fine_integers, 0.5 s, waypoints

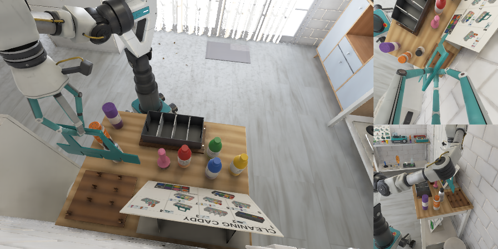R 482 -498 371, 8 -10 -99, 61 -78 13, 4, tips 0 -14 199, 3 4 199, -5 4 199. Base. Camera 839 -474 782, -36 40 -84, 71 70 3
48209,-49838,37148,28551,9771,644,391,0,-1367,19877,334,392,19946,-486,391,19902,0,0,0

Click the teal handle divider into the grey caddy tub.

46507,-35776,37827,28558,9723,705,1356,0,283,19277,-1653,-991,18896,1502,-881,18883,-8,14,5
